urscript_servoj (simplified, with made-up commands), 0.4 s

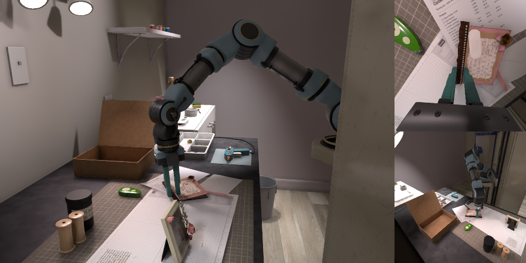R joints 37 51 40 93 142 -55 108, 712 -230 783, -8 1 -100, -100 -1 8, 16. Torso joints 577. Camera 949 588 1192, -35 -90 -25, -93 36 0
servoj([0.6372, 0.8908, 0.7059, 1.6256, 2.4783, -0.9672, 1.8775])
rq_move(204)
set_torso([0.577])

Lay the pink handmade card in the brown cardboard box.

servoj([0.6656, 0.7869, 0.7722, 1.5768, 2.5583, -1.1192, 1.8269])
rq_move(218)
